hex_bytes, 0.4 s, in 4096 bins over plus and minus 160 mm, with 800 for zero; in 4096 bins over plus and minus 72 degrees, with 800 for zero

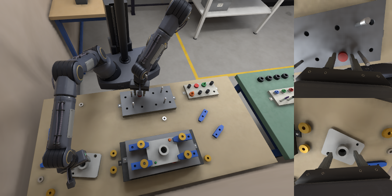R -275 769 69, 0 100 0, -89 0 -46, 68. L -3 789 483, 0 100 0, -100 0 7, 44. Base. Camera 833, 5 87 50, 100 -6 0

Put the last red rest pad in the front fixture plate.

80080080080080080062777D7826DA8037FD81D90C800800800
